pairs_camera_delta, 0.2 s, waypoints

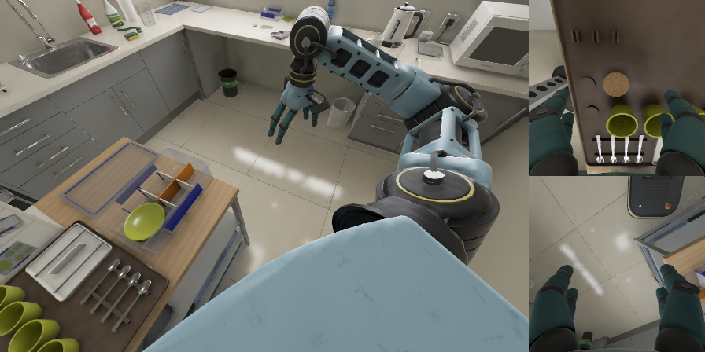R 84 -141 511, 0 56 83, -83 46 -31, 112, tips 19 -66 131, 19 66 131, -19 66 131, -19 -66 131. L -475 418 303, 0 55 83, -89 -38 25, 112, tips 18 69 128, 19 -70 129, -19 -70 129, -19 70 129. Base. Camera 577, 0 -56 -83

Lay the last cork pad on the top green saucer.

R: position x=+0 y=+0 z=+0 rotation rx=+0.0 ry=+0.0 rz=+0.0 ring ring_x=+0 ring_y=+0 ring_z=+0 | L: position x=-2 y=+6 z=-2 rotation rx=-0.4 ry=-0.1 rz=+0.0 index index_x=+0 index_y=+0 index_z=+0 middle middle_x=+0 middle_y=+0 middle_z=-1 ring ring_x=+0 ring_y=+0 ring_z=+0 | base forward=+0 left=+0 turn_left=+0.0
